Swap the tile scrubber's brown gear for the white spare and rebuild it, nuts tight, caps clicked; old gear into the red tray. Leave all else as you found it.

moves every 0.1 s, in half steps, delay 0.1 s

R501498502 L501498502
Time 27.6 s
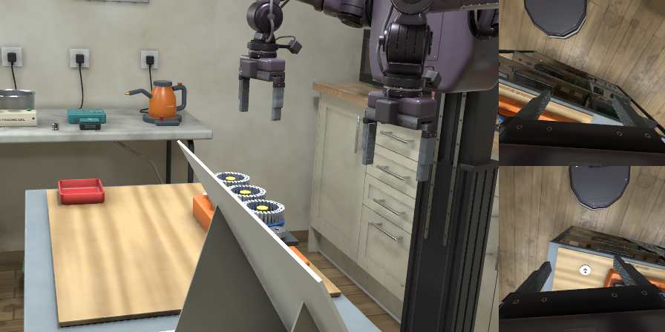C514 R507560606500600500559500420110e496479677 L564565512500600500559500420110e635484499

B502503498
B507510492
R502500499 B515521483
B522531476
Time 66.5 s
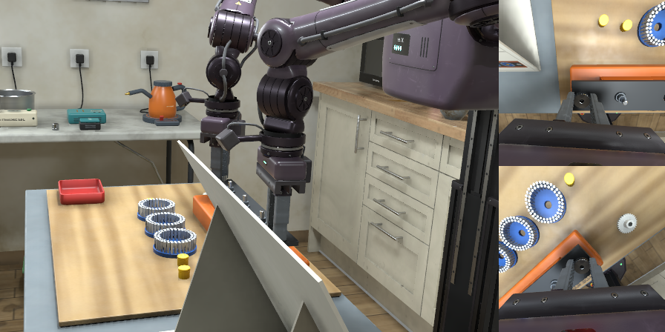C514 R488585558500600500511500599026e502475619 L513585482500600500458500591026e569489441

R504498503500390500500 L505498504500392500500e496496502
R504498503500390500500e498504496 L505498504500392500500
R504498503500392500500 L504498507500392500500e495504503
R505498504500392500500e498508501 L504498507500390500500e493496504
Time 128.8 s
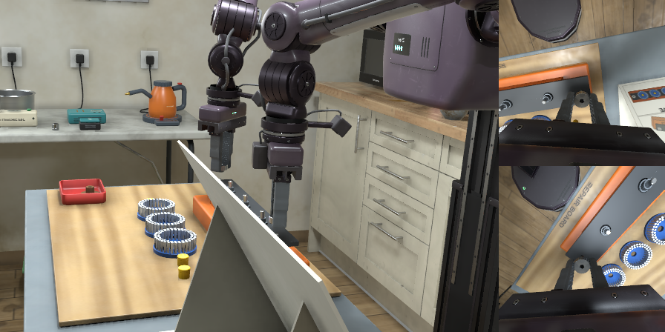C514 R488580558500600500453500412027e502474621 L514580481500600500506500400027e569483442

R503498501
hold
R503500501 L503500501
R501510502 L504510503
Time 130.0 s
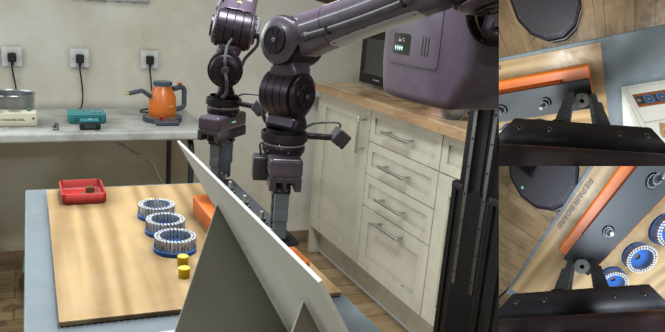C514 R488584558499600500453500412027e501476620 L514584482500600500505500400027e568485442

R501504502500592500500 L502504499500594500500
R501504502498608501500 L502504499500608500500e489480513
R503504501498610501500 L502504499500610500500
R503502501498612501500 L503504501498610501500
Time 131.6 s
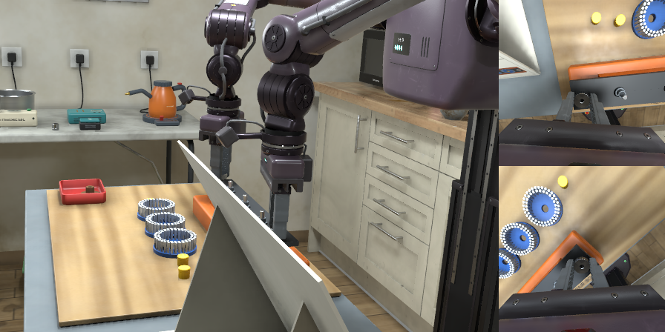C514 R488584558500600500558500581027e500488625 L514584482500600500508500600027e566477445

R503502501498610501500e499498498 L504502500500610500500e499510498
R503502501498612501500 L504502500500610500500
R503502501498610501500e500506500 L504502498500610500500e494498506
R503502501498610501500e500496496 L504502498498610501500e496506502
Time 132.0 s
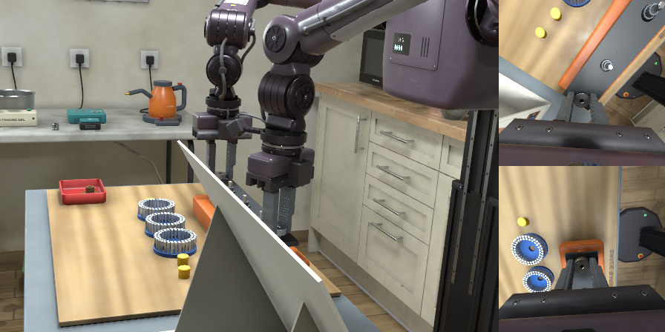C514 R488584558500600500599500511027e500488625 L514584482500600500580500561027e567477445

R503502501500610500500 L504502498498610501500
R503502501500610500500e499504498 L502502499500610500500e495504503
R503502501500604500510e499496494 L502502499500602500510
R503502501500566500508 L502502499498566501508
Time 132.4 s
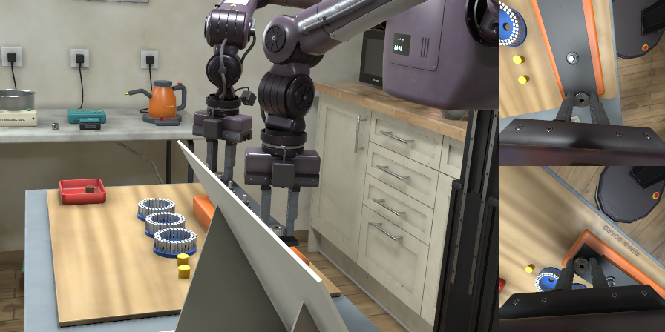C514 R488584558500600500576500435027e500487625 L514584482500600501599500484027e567477445

R503502501500528500500 L502502499498530501500
hold
hold
hold
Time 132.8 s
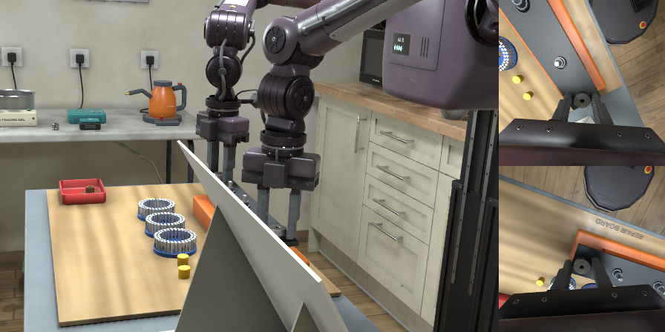C514 R488585557500600500568500426035e500488625 L513585482500600500596500471035e566476445

hold
L503498501
hold
hold
hold
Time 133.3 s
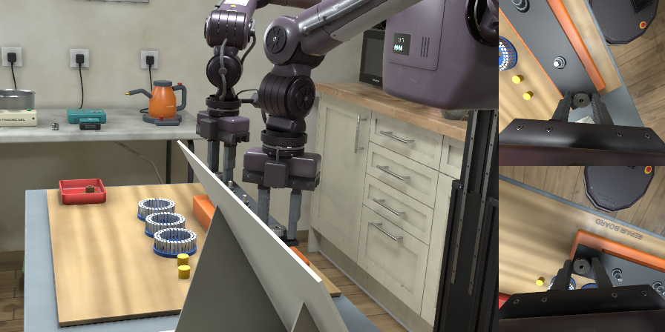C514 R488585558500600500568500426035e500488625 L514585482500600500596500471035e566476445

R501498502500458500500 L503498501500454500500
R501498502500414500500e500484491 L503498501500408500500
R503498501498400501500 L503500501500392500500
R504500500498400501500e501482488 L503500501500390500500
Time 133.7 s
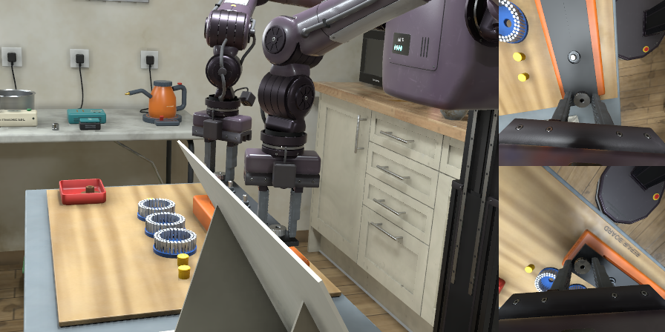C514 R488585558500600500595500469035e500485625 L514585482500600500596500527035e567480444

R503500501501400502500 L503498501500392500500
R500498500501400502500 L501498502500392500500
R500498500500400500500e501478486 L501500502500390500500
R501498502500400500500 L503500501500390500500
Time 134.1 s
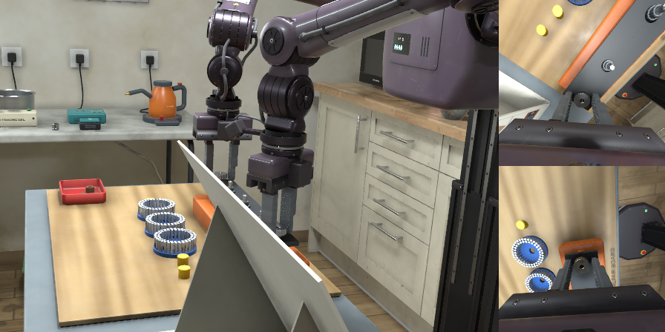C514 R488585558500600500590500544035e501480622 L514585482500600500545500589035e568485442

R503498501500400500500 L503498501500392500500
R504498503500400500500e503478485 L503498501500392500500
R503498501500400500500 L501500502498392501500e495510503
R503498501500400500500e501490488 L502500504500392500500e492494507
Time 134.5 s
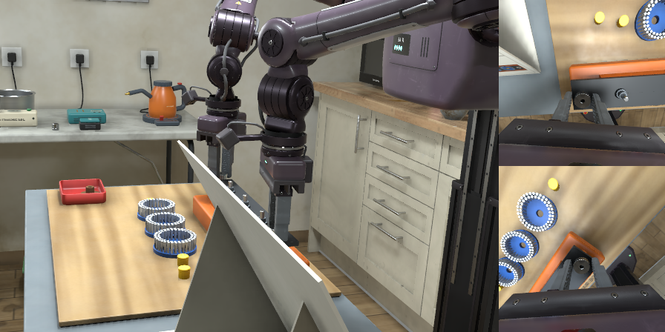C514 R488585558500600500533500594035e502475620 L514585482500600500464500593035e569489441

R501500502498400501500 L502498504500392500500
R501500502498400501500e499506498 L501498502500390500500e496508502
R503498501501400502500e498508496 L503498501500390500500e495498503
R503498501501400502500 L503498501500392500500
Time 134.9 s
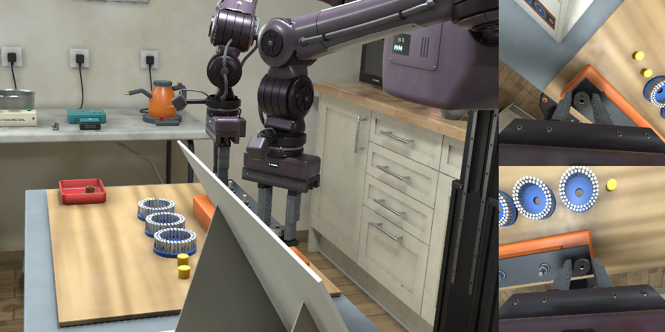C514 R488585558500600500458500591035e502475620 L514585482500600500406500535035e569488441

R501498502500398500500e498502496 L501498502500392500500e497500504
R501500502500400500500 L503500501500390500500e492496507
R501500502500400500500e498504501 L502498504499392498500
R503498501500400500500 L504498503500392500500e494504506
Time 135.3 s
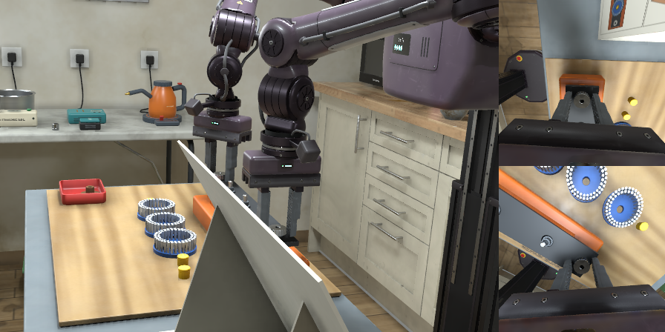C514 R488585557500600500407500536035e502475619 L514585482500600500411500454035e569489441

R503500501500400500500e499506498 L503500501500390500500e494498501
R503498501500398500500 L502498499500390500500
R501498502500400500500e497506499 L501498502500392500500e495498503
R501498502500400500500 L503500501500392500500
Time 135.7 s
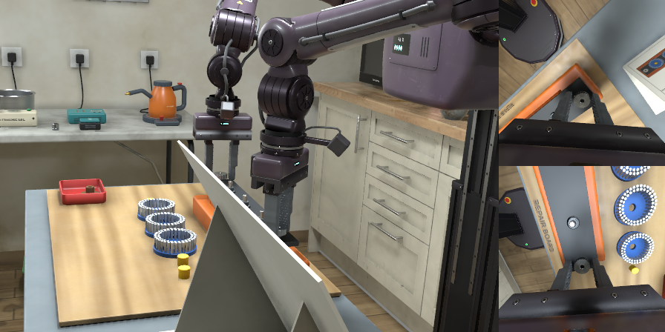C514 R488585557500600500408500460035e502475619 L514585482500600500475500403035e569489441

R502500504500400500500 L501498502500392500500e496508502
R503498501498406501482 L503500501500398500482
R503498501500440500500 L503498501500434500500
R503498501500476500500 L503498501500474500500
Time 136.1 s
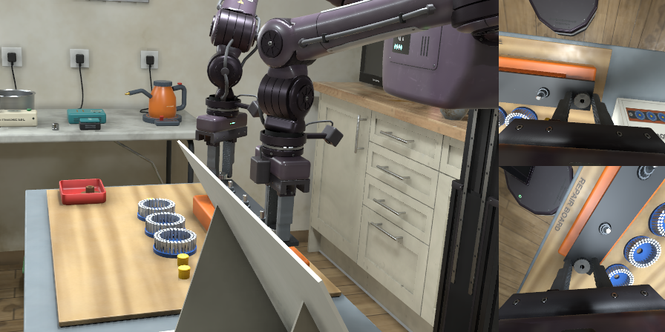C514 R488585558500600500450500413035e502472618 L514585482500600500542500409035e569491440

R501500502500492500500 L501498502500492500500
hold
hold
hold
hold
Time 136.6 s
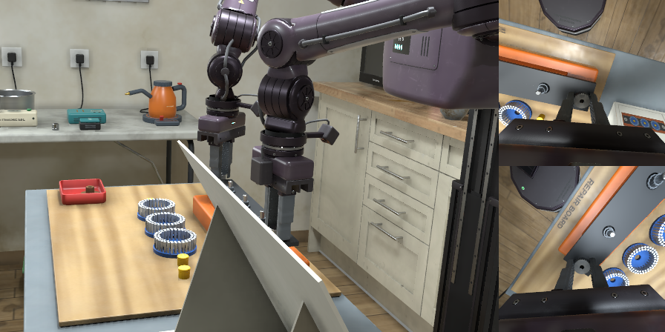C514 R488585557500600500453500412026e502471617 L514585482500600500546500411026e569491440

hold
hold
L502500504
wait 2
R501500502500548500500 L502500504500548500500
R501500502500594500500 L502500504500594500500e492484507
R501500502500608500500 L502500504500608500500
R501500502500608500500 L502500504500608500500
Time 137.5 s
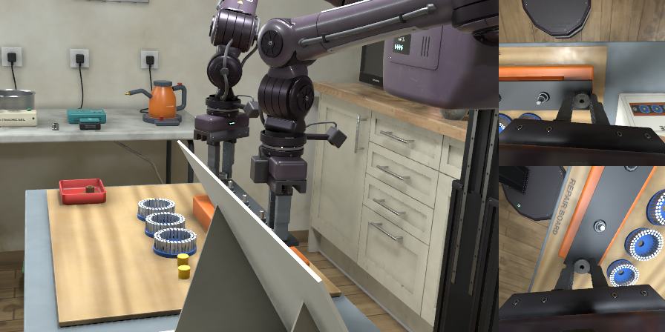C514 R488585557500600500419500441026e501476620 L514585482500600500502500400026e569488441

R501500502500608500500 L502500504500608500500e490478510
R501500502500610500500 L502500504500610500500
R503500501500610500500 L502500504500610500500
R503500501500608500500e496522502 L502500504500610500500
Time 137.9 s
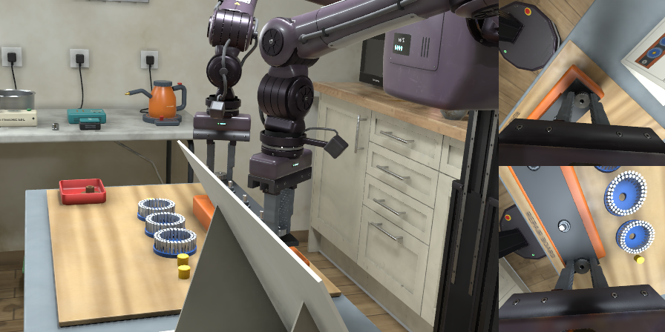C514 R488585557500600500402500521026e501482623 L514585482500600500427500432026e568484442

R503500501500608500500 L502500504500610500500
R504500503500610500500 L502500504500608500500e489480513
R504500503500610500500 L502500504500608500500
R503500501500608500500 L502500504501610502500e490478515
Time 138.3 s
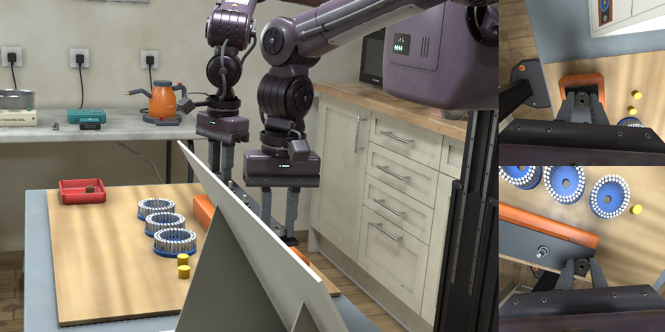C514 R488585557500600500450500587026e500487625 L514585482500600500400500508026e566480444

R503500501500608500500e498518501 L502500504500610500500e493488508
R503500501500608500500e499498498 L502500504500610500500
R503500501500608500500 L502500504502608499500e497508499
R503500501500610500500e498506501 L502500504502608499500
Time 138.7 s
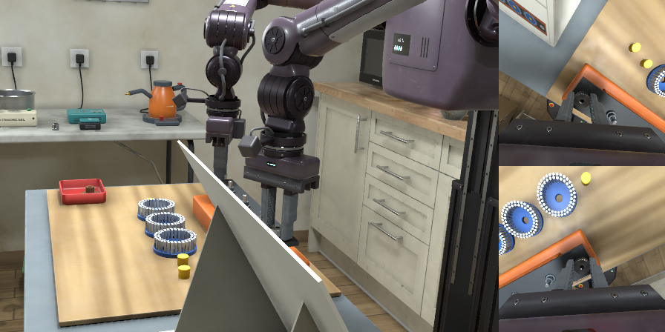C514 R488585558500600500530500595026e500488625 L514585482500600500440500580026e566478445

R503500501498610501500e498498496 L502500504502608499500e496500502
R503500501498608501500 L502500504501610502500e499510498
R503500501500608500500e499496494 L502500504501610502500
R503500501500610500500 L502500504502608499500e495504503
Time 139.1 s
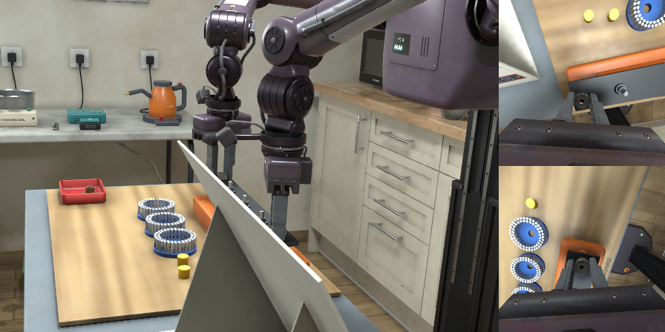C514 R488585558500600500591500541026e500488625 L514585482500600500519500598026e566477445

R503500501498608501500e499506498 L502500504502608499500
R503500501498608501500e498500496 L502500504500610500500e499508498
R503500501498610501500 L502500504500610500500
R503500501500610500500e499504498 L502500504502608499500e496504502
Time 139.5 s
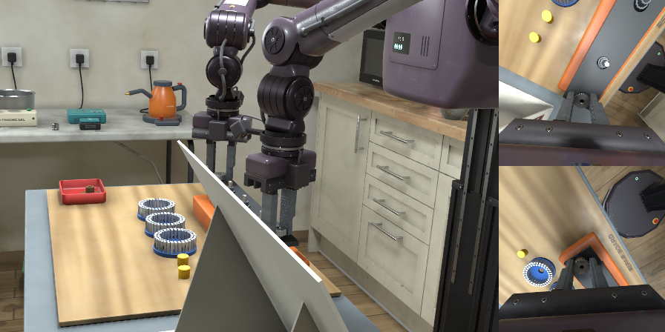C514 R488585558500600500592500460026e500489625 L514585482500600500586500552026e566477445

R503500501500608500500e499494494 L502500504502608499500
R503500501498602501510 L502500504502602499510e494496506
R503500501498566501509 L502500504502566499509
R501500502500526500500 L502500504502526499500
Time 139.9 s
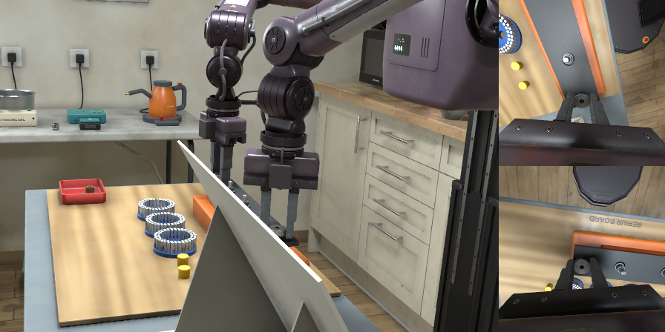C514 R488585558500600500537500407026e500489626 L514585482500600500597500477026e566476446

R501500502500508500500
hold
L501498502500500500500
hold
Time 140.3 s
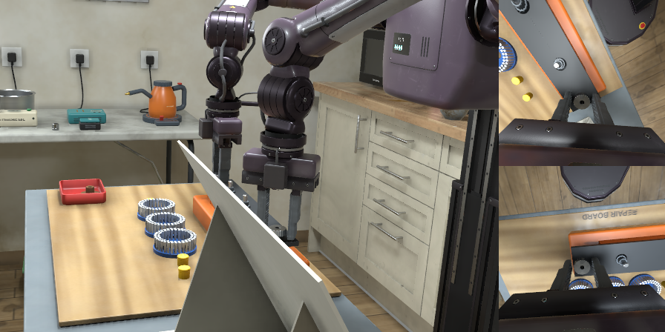C514 R488585558500600500531500405035e500489626 L514585482500600500596500472035e566476446

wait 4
L502500499
hold
L502498499
hold
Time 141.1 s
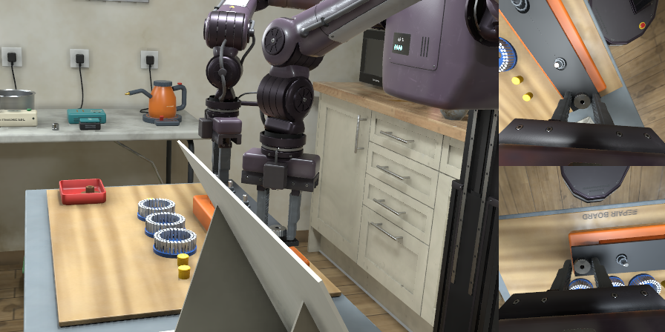C514 R488585558500600500531500405035e500489626 L513585482500600500596500471035e566476446

hold
R503498501500454500500 L503498501500454500500
R503498501500406500500 L503498501500406500500
R502498499500392500500e500478487 L503500501500392500500
R503500501500392500500 L503500501500392500500
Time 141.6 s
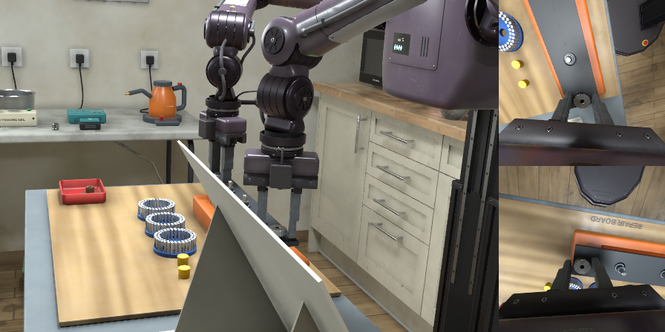C514 R488585558500600500570500429035e500486625 L514585482500600500599500516035e567480444

R503498501500390500500 L503498501500392500500e500520496
R503498501500390500500 L501498502500390500500
R503498501500392500500e500480484 L501498502500390500500
R503498501500392500500 L503500501500392500500
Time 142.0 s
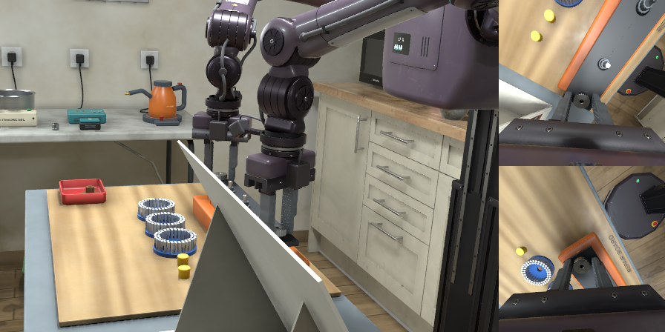C514 R488585557500600500600500504035e501482623 L514585482500600501554499584035e568485442

R501498502500392500500e502476483 L502498499498392501500
R501500502500390500500 L503498501500390500500
R501498502498390501500e504476482 L503500501500392500500e497514499
R503498501498392501500e501486490 L503500501500392500500
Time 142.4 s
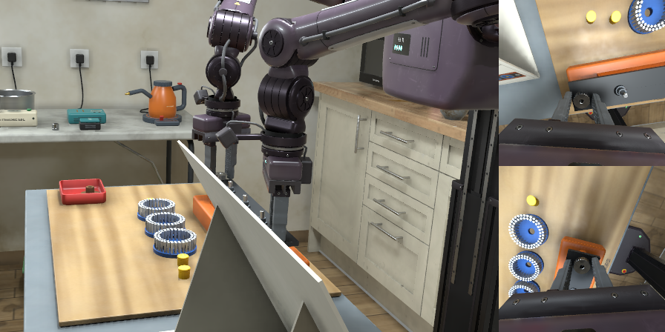C514 R488585558501600500563499577035e501476620 L514585482500600501473499596035e569489441

R503498501500392500500 L501498502500392500500e492496507
R504500503500392500500e499502494 L503498501500390500500
R501498502498392501500e498508501 L503498501500390500500
R501498502498392501500e498506501 L503498501500392500500e494500506
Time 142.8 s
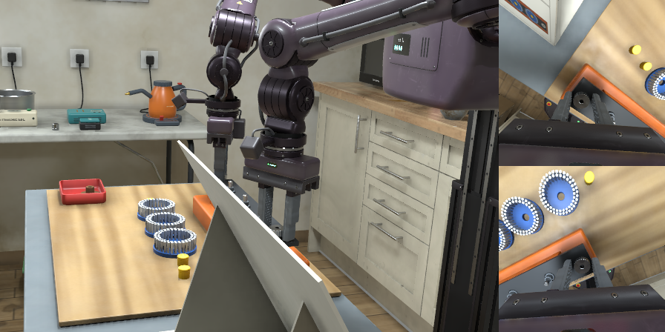C514 R488585557501600500486500599035e501475620 L514585482500600500411499545035e569490440

R501498502500390500500e499502494 L501498502500392500500
R504498503500390500500e498504496 L501498502500392500500e494498506
R503498501500392500500 L503500501500392500500e492494507
R501500502498392501500e499502498 L501498502500390500500
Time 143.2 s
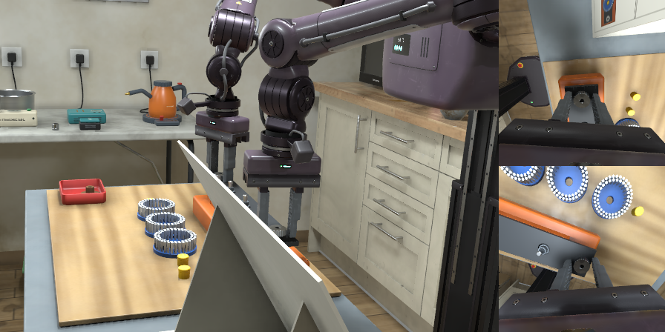C514 R488585558501600500417500556035e502475619 L513585482500600500407500464035e569488441

R501498502498392501500e497506499 L503498501502390499500e497500504
R503498501500392500500e498506496 L503498501500392500500
R503498501500390500500e499502494 L503498501500392500500e496504502
R503500501500390500500 L503498501500390500500e496496502
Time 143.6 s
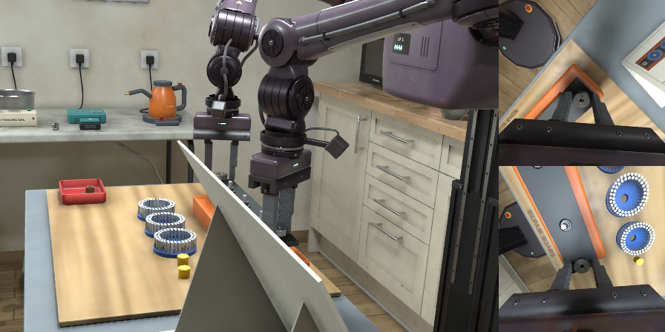C514 R488585558500600500403500476035e502475619 L514585482500600500464500407035e569489441

R501498502500392500500e499500494 L501498502500390500500
R503498501500398500482 L504500503500398500482
R501500502498434501500 L503498501500434500500e498508501
R503498501500474500500 L503498501500474500500
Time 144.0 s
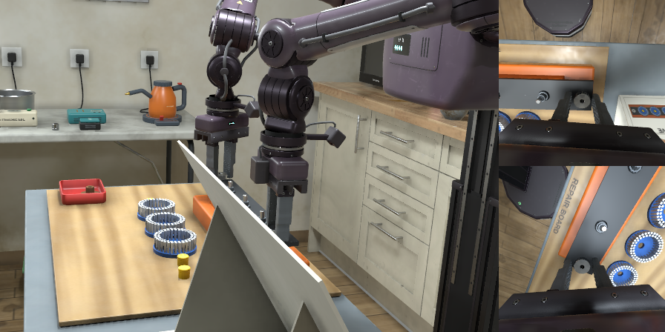C514 R488585558500600500448500415035e502474619 L514585482500600500540500408035e569490441

R501498502500494500500 L503498501
hold
R501498502500500500500
L503498501500500500500
hold
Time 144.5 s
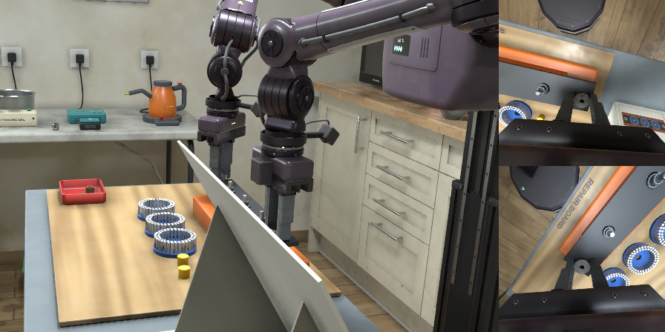C514 R488585557500600500453500412027e502474619 L514585482500600500545500411027e569490441

hold
R501498502500546500500 L503498501500546500500
R501498502500592500500 L503498501500592500500
R501498502500608500500 L503498501500608500500e494480506
R501498502500610500500 L503498501500610500500
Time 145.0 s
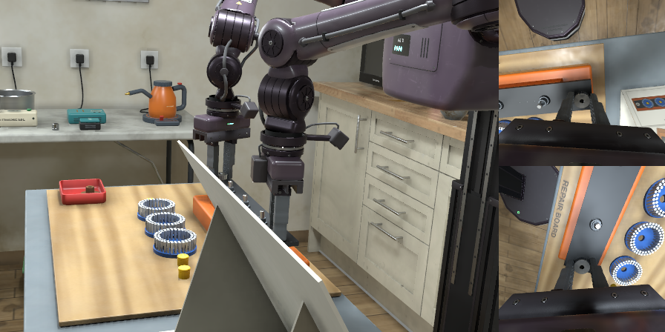C514 R488585557500600500413500450027e501478621 L514585482500600500491500400027e569488441

R501498502500610500500 L503498501500610500500
R503498501500608500500 L503498501500608500500e491480509
R504498503500608500500 L503498501500608500500
R504498503500608500500 L503498501500608500500
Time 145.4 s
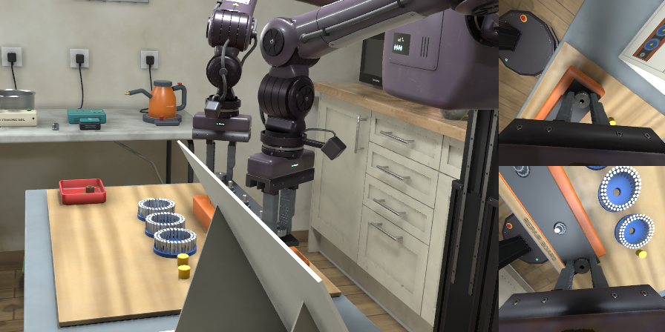C514 R488585557500600500405500531027e500483623 L514585482500600500420500440027e568483442

R504498503500610500500e498518501 L503498501500610500500e491480512
R504498503500610500500 L503500501500610500500
R504498503500608500500 L503500501500608500500
R503498501500608500500e498516501 L503500501500608500500
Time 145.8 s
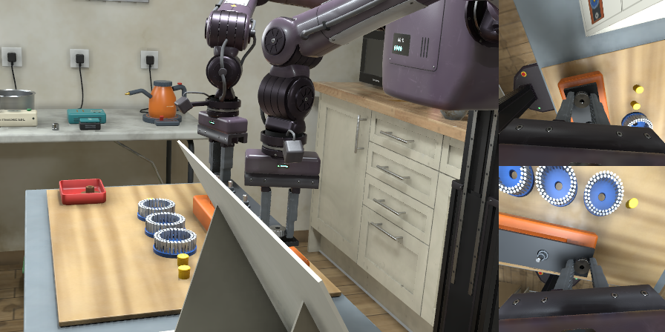C514 R488585557500600500459500591027e500488625 L514585482500600500402500519027e567479444

R503498501499608498500e499500494 L503500501500610500500e494494506
R503498501499608498500 L503500501500610500500
R503498501500610500500e498502496 L503500501500608500500e495504503
R503498501500610500500e499498494 L503500501500608500500
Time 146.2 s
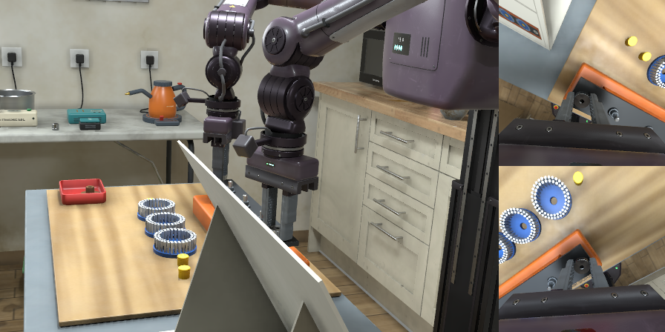C514 R488585558500600500541500591027e500488625 L514585482500600500448500586027e566478445

R503498501500608500500 L503500501500610500500e495504503
R503498501500608500500e499500498 L501500502500610500500
R503498501500610500500e499496494 L501500502500608500500e497508499
R503498501500610500500e499498494 L503500501500608500500
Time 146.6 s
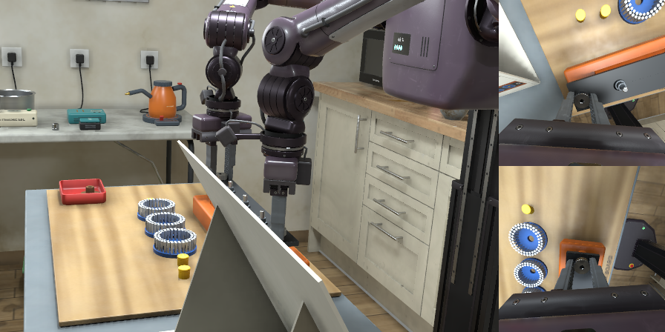C514 R488585558500600500595500531027e500488625 L514585482500600500529500596027e566478445

R503498501500608500500e499498494 L503500501500608500500e496502502
R503498501500608500500 L503500501500610500500e496504502
R503498501500610500500e500500496 L503500501500610500500e497508499
R503498501500610500500e499498494 L503500501500610500500
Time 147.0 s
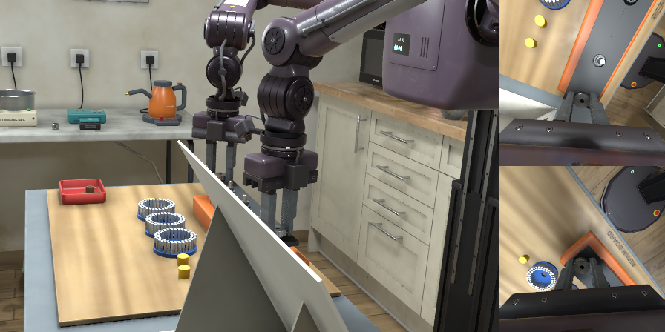C514 R488585558500600500587500450027e500488625 L514585482500600500591500542027e566478445

R503498501500608500500 L503500501500608500500
R503498501500602500510 L503500501500602500510
R503498501500566500508 L503500501500566500508
R501498502500526500500 L503500501500526500500
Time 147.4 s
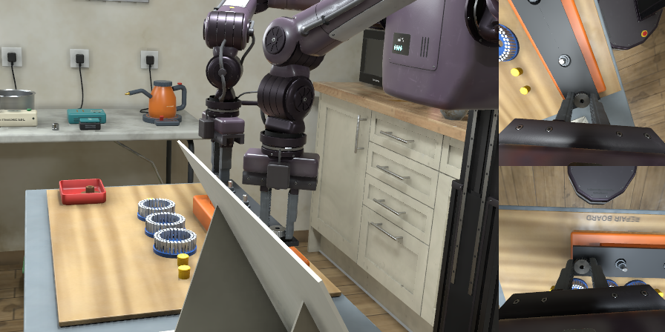C514 R488585558500600500535500406027e500491626 L514585482500600500597500474027e565475446

R501498502500508500500
L503500501500502500500
R503500501
hold
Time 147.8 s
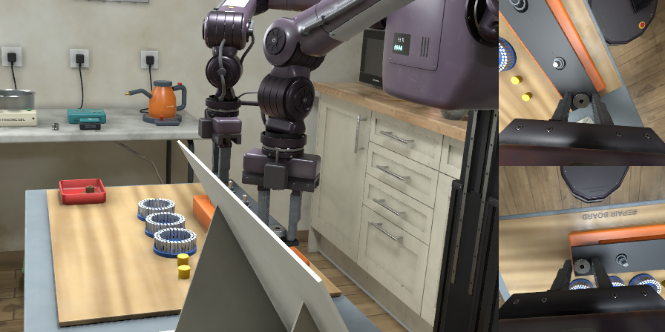C514 R488585558500600500531500405035e500491626 L514585482500600500596500471035e565475447

hold
hold
R503498501500452500500e499486494 L501498502501452502500
R503498501500406500500 L501498502501406502500
R502498499500392500500e499480489 L503498501500394500500
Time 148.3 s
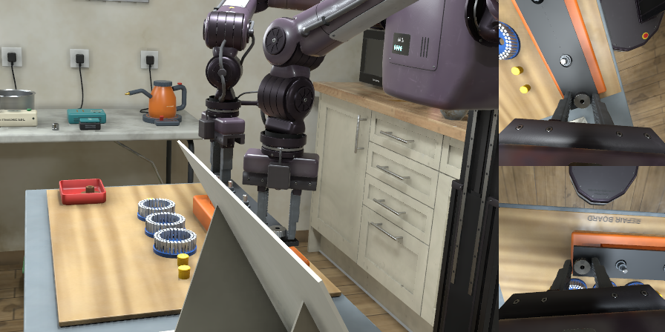C514 R488585558500600500562500422035e500489625 L514585482500600500600500506035e566477445

R502498499500392500500 L502498499500392500500
R501498502500392500500e500480487 L503498501500390500500
R503498501500392500500 L503498501500392500500
R503498501500390500500e501478488 L501498502500392500500
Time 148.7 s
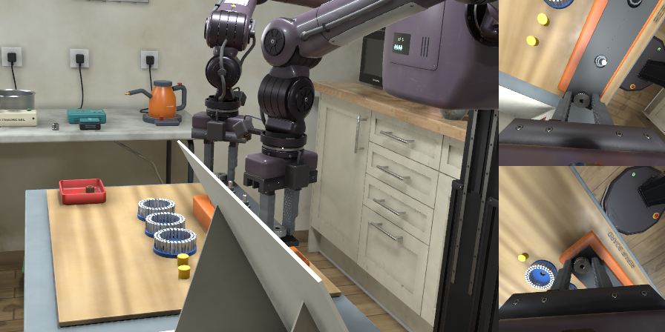C514 R488585558500600500600500494035e500484624 L514585482500600500563500578035e568482443

R503500501498390501500 L503498501500392500500
R503498501500392500500e501476486 L503498501500392500500
R501498502500392500500 L501498502500390500500
R501498502500392500500 L501498502500390500500
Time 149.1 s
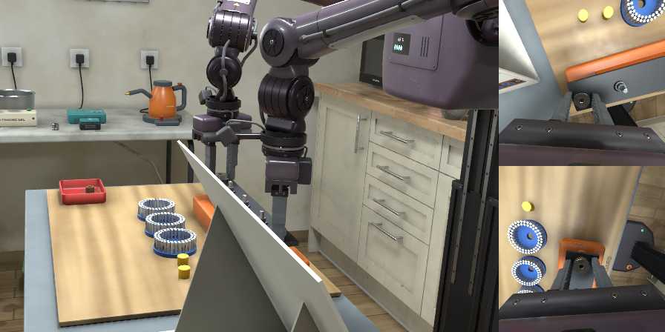C514 R488585557500600500571500570035e501479621 L514585482500600500484500599035e569487441

R503500501500392500500e504474482 L503500501500392500500e500516496
R503498501498392501500 L503498501500392500500
R501498502498390501500e502494495 L503498501500392500500e495498503
R501498502500390500500 L503498501500392500500
